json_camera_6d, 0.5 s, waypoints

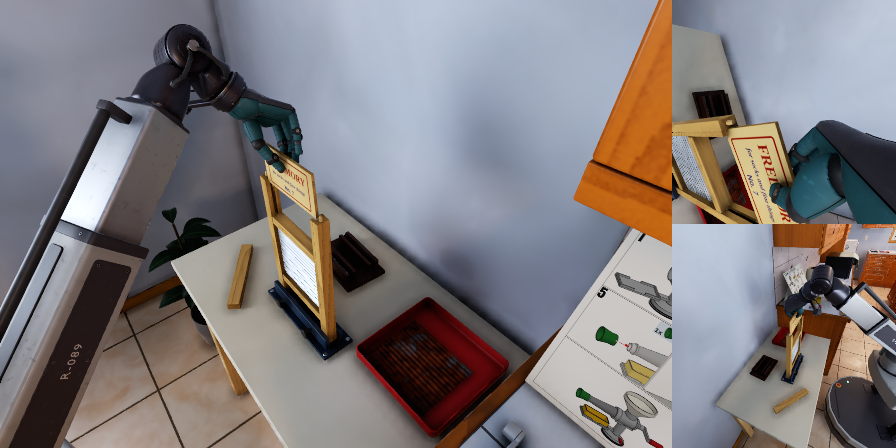R -93 -108 717, 36 91 21, 63 -40 67, 1, tips 15 40 122, 20 58 121, 4 53 124, -13 51 119, -27 54 107. Base. Camera 798, -4 -76 -64
{"arm": {"position": [-0.093, -0.108, 0.717], "rotation": [-0.692, 0.106, 0.714, 0.629, -0.398, 0.668], "gripper": 0.001, "thumb": [0.015, 0.040, 0.122], "index": [0.020, 0.058, 0.121], "middle": [0.004, 0.053, 0.124], "ring": [-0.013, 0.051, 0.119], "little": [-0.027, 0.054, 0.107]}, "base": [0.000, 0.000, 0.000]}

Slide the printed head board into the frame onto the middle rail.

{"arm": {"position": [-0.093, -0.103, 0.719], "rotation": [-0.696, 0.095, 0.712, 0.628, -0.401, 0.668], "gripper": 0.000, "thumb": [0.012, 0.051, 0.118], "index": [0.020, 0.052, 0.119], "middle": [0.004, 0.044, 0.119], "ring": [-0.013, 0.051, 0.119], "little": [-0.027, 0.055, 0.107]}, "base": [0.000, 0.000, -0.001]}
